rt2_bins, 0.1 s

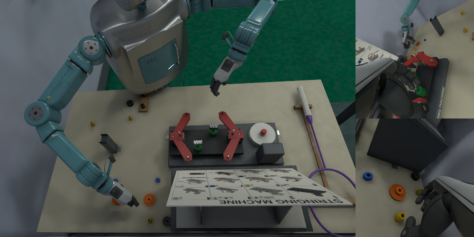R 551 -434 58, -1 1 -100, 96 29 0, 19, tips 17 23 106, 17 70 107, 6 44 73. L 448 107 249, 2 -1 -100, -25 97 -1, 40, tips 15 -19 124, 24 -74 125, 7 -74 125. Base. Camera 816 -279 972, -43 20 -88, 56 82 -9

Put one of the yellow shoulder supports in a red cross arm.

0 128 128 127 128 128 128 203 128 128 128 128 129 129 128 128 129 126 147 130 128 128 142 148 128 128 128 128 128 128 128 128 128 128 128 128
